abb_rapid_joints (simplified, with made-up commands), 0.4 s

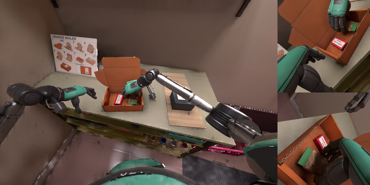R joints 48 30 -53 93 70 -63 -55, 505 -14 55, 29 3 -96, -6 100 1, 50, tips 14 11 124, 22 77 125, 4 77 125, -12 76 122, -27 73 110. L joints 4 46 0 131 55 -75 -3, 420 212 129, 7 -4 -100, -82 57 -8, 86, tips 15 5 125, 21 -93 128, 4 -99 125, -12 -100 121, -27 -98 106. Torso joints 287. Base. Head -7 44. Camera 116 -10 520, 66 -9 -74, -12 -99 1
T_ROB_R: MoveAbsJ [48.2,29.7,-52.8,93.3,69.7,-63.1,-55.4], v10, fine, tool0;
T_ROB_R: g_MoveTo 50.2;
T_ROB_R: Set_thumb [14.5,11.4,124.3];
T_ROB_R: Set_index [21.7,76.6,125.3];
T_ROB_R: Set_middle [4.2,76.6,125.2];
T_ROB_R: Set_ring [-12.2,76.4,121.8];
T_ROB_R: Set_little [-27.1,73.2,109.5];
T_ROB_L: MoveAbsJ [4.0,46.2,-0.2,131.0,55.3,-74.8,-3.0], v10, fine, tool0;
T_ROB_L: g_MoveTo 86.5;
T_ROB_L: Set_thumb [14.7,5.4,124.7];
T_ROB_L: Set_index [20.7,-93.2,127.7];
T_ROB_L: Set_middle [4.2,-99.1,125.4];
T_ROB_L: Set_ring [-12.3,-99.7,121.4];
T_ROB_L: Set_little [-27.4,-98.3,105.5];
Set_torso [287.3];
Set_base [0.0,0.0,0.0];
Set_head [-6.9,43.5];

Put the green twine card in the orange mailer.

T_ROB_R: MoveAbsJ [45.5,28.5,-54.1,89.2,69.2,-59.1,-60.6], v100, fine, tool0;
T_ROB_R: g_MoveTo 35.1;
T_ROB_R: Set_thumb [14.9,23.9,123.2];
T_ROB_R: Set_index [21.2,70.8,124.1];
T_ROB_R: Set_middle [3.6,73.1,124.0];
T_ROB_R: Set_ring [-12.5,74.2,121.3];
T_ROB_R: Set_little [-27.2,73.0,109.5];
T_ROB_L: MoveAbsJ [4.2,46.2,-0.3,130.9,55.2,-74.8,-3.0], v10, fine, tool0;
T_ROB_L: g_MoveTo 87.2;
T_ROB_L: Set_thumb [14.9,5.4,124.7];
T_ROB_L: Set_index [20.5,-97.5,126.2];
T_ROB_L: Set_middle [4.2,-99.3,125.4];
T_ROB_L: Set_ring [-12.4,-100.0,121.3];
T_ROB_L: Set_little [-28.1,-99.1,104.6];
Set_base [0.0,-0.2,0.0];
